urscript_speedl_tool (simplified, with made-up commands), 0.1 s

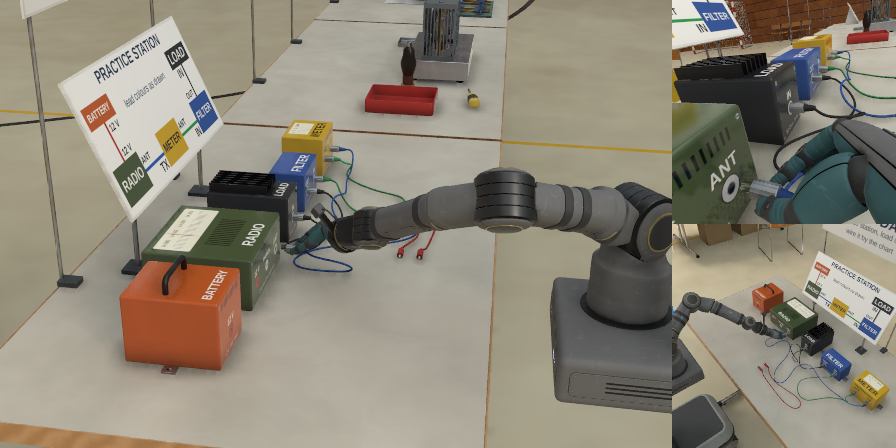R -71 778 1628, -78 60 14, 17 0 98, 4, tips 14 28 104, 14 51 105, 6 38 53. Base. Camera 821, 0 41 91, 100 -1 0

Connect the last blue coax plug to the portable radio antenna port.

speedl(in_tool([0.006, -0.005, 0.021, 0.04, -0.11, 0.00]), a=5)
rq_move(255)
set_thumb([0.000, 0.000, 0.000])
set_index([0.000, 0.000, 0.000])
set_middle([0.000, 0.000, 0.000])
set_base([0.000, 0.000, 0.00])
